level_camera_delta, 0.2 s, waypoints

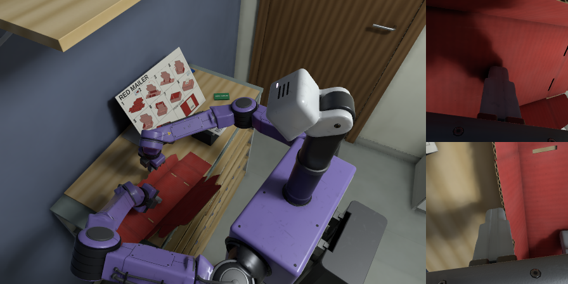R -226 984 676, -16 98 12, 77 20 -60, 0. L -196 1040 564, 31 86 40, 53 -51 68, 0. Base. Camera 1927, 2 77 64, 100 -2 0

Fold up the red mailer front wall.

R535520474499499498500 L499511501499500500500 B500500500
